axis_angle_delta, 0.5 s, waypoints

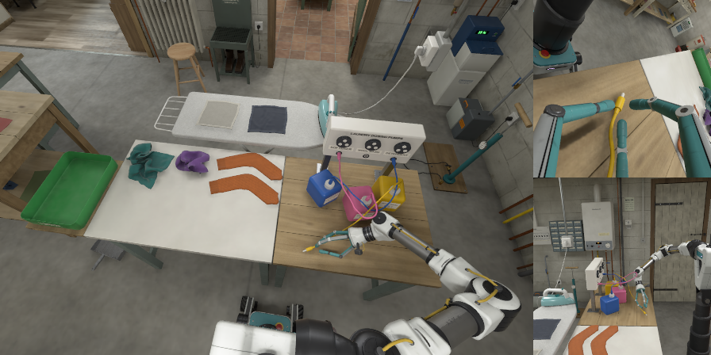R 408 -175 50, -18 79 -59, 78 48 40, 26, tips 0 -19 200, 17 9 200, -17 10 199. Base. Camera 46 0 1151, 52 8 -85, 15 -99 -1

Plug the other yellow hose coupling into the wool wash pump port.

position: 0.7 2.0 -3.4; rotation: 0.05 0.03 1.00 3.3; gripper: 2.6; index: 0.0 0.0 0.0; middle: 0.0 0.0 0.0
base: 0.0 0.0 0.0
